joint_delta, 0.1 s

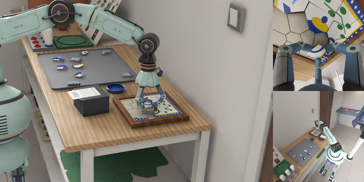R joints 120 66 51 5 67 52, -402 -584 44, -10 2 -100, -99 -10 9, 41, tips 0 -27 133, 23 14 132, -27 15 133. Torso joints 144. Base. Camera -1803 6 813, 85 -33 -42, -34 -94 4

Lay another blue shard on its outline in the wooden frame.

R518536443494516577485t500503497i495499498m507496497 B500500500
